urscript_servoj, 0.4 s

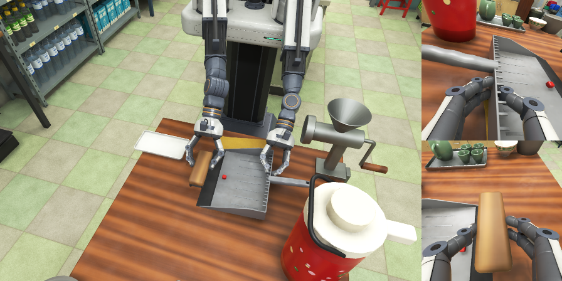R joints -17 73 129 -23 -28 122, 733 -8 828, 74 3 -68, 3 -100 -1, 41, tips 0 -29 145, 12 29 146, -12 29 146. L joints 8 60 61 83 -11 9, 669 211 783, 85 -7 -52, 0 -99 13, 0, tips 0 9 144, 12 -4 145, -12 -6 146. Torso joints 645. Camera 1243 161 1526, -65 -18 -74, -28 96 1
servoj([-0.2987, 1.2741, 0.129, -0.4065, -0.4952, 2.1247]) # right
rq_move(171) # right
set_thumb([0.000, -0.029, 0.145]) # right
set_index([0.012, 0.029, 0.146]) # right
set_middle([-0.012, 0.029, 0.146]) # right
servoj([0.1414, 1.0387, 0.061, 1.4454, -0.1951, 0.1634]) # left
rq_move(255) # left
set_thumb([0.000, 0.009, 0.144]) # left
set_index([0.012, -0.004, 0.145]) # left
set_middle([-0.012, -0.006, 0.146]) # left
set_torso([0.645])

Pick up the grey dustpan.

servoj([-0.2493, 1.3680, 0.130, -0.2018, -0.5827, 1.8443]) # right
rq_move(201) # right
set_thumb([0.000, 0.003, 0.133]) # right
set_index([0.012, 0.003, 0.138]) # right
set_middle([-0.012, 0.003, 0.138]) # right
servoj([0.1450, 1.0739, 0.052, 1.3513, -0.2611, 0.2925]) # left
set_thumb([0.000, -0.019, 0.126]) # left
set_index([0.012, 0.013, 0.137]) # left
set_middle([-0.012, 0.018, 0.132]) # left
